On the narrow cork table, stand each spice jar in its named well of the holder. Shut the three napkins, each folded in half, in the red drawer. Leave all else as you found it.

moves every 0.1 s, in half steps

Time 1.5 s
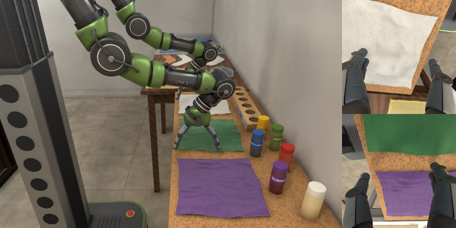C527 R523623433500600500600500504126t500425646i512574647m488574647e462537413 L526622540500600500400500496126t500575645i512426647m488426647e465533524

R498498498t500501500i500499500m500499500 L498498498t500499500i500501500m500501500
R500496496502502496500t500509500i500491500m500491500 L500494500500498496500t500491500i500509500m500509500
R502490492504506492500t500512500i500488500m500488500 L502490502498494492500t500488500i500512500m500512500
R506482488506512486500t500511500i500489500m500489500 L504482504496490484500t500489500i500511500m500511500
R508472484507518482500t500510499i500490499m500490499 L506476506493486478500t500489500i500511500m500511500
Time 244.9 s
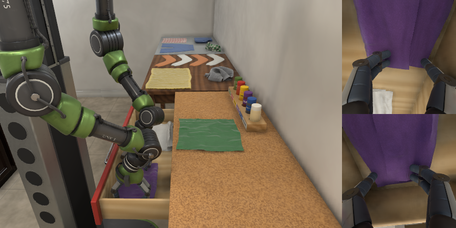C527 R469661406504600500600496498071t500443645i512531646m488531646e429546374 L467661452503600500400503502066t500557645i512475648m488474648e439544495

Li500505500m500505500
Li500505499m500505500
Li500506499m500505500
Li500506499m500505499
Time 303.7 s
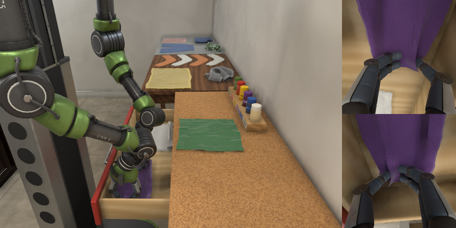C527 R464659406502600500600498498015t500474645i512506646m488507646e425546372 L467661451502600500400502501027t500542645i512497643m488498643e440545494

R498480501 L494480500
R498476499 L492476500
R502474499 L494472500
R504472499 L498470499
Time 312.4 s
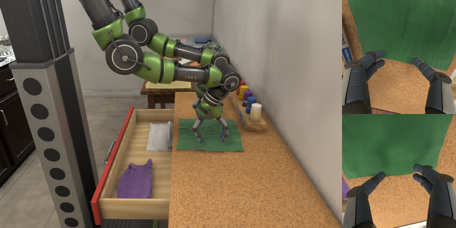C527 R538625446513599499599487498060t500461645i512538647m488538647e468540425 L542625496512599500401512502059t500539645i512462647m488462646e472539517

R498520500502500516500 L500518500500500516500
R500516500501500514500 L500516500501500514500
R498514500501500514500 L500514500501500514500
R500512500499500512500 L498514500501500512500
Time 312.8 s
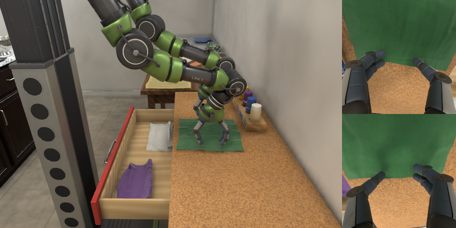C527 R538628446504600500600496498060t500461645i512538647m488538647e476536426 L542628496504600500400504502059t500539645i512462647m488462646e480535515

R498514500 L498514500
R498516500501500506500 L498516500501500506500
R498516500500500502500 L496516500
R498514498 L498512500
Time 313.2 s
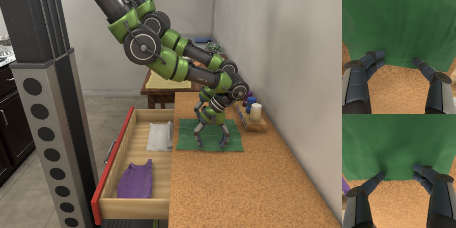C527 R538630446501600500600499498060t500461645i512538647m488538647e481533427 L542630496500600500400500502059t500539645i512462647m488462646e485532514

R498512498 L498510500
R498508500 L498508500
hold
hold
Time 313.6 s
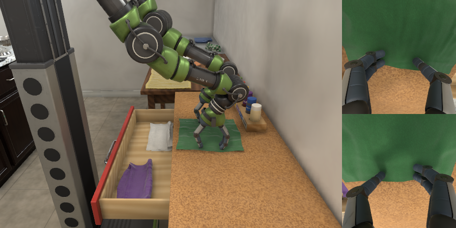C527 R538632446501600500600499498060t500461645i512538647m488538647e482532428 L542632496500600500400500502059t500539645i512463646m488462646e487531514

R498500500
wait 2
Rt500504500i500496500m500496500 Lt500496500i500504500m500504500
Rt500505500i500495500m500495500 Lt500495500i500505500m500505500
Ri500495500
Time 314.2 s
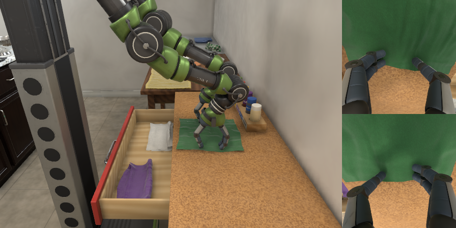C527 R538632446501600500600499498055t500463645i512535647m488536647e483532428 L542632496501600500400501502055t500537645i512464647m488464646e487531514

Rt500505500i500495500m500495500 Lt500495500i500505500m500505500
Rt500505500i500495500m500495500 Lt500495500i500505500m500505500
Rt500505500i500495500m500495500 Lt500495500i500505500
Rt500505500i500495500m500494500 Lt500495500i500505500m500505500
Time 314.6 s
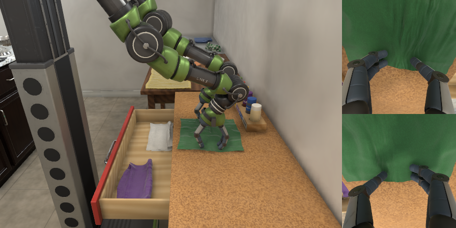C527 R538632446501600500600499498048t500466646i512530647m488532647e483532428 L542632496500600500400500502047t500533646i512468647m488468646e487531514

Rt500505500i500495500m500494500 Lt500495500i500505500m500505500
Rt500505500i500495500m500494500 Lt500495500i500505500m500505500
Rt500505500i500495500m500494500 Lt500495500i500505500m500505500
Rt500505500i500495500m500494500 Lt500494500i500505500m500505500
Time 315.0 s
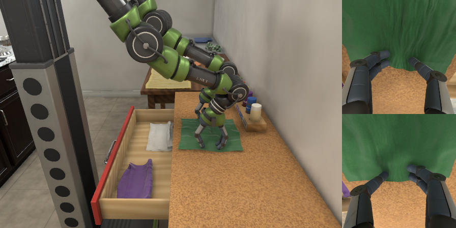C527 R538632446501600500600499498039t500469646i512524647m488527647e483532428 L541632496500600500400500502039t500529646i512472647m488473646e487531514

Rt500505500i500495500m500494500 Lt500494500i500505500m500505500
Rt500506500i500495500m500494500 Lt500494500i500505500m500505500
Rt500506500i500494500m500493500 Lt500499499i500505500m500505500
Rt500506500i500494500m500493499 Li500505500m500505500
